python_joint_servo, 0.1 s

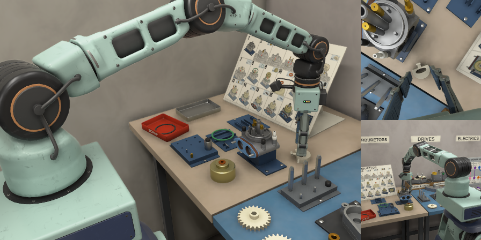R joints 77 75 -17 46 19 62 39, 111 -666 52, 1 2 -100, 76 -65 0, 57. Torso joints 435. Base. Camera -539 -2 610, 81 -37 -46, -45 -89 -9
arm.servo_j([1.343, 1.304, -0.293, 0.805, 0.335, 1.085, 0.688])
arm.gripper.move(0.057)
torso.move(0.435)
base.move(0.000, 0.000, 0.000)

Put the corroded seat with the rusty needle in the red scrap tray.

arm.servo_j([1.337, 1.215, -0.328, 0.853, 0.397, 1.159, 0.940])
arm.gripper.move(0.017)
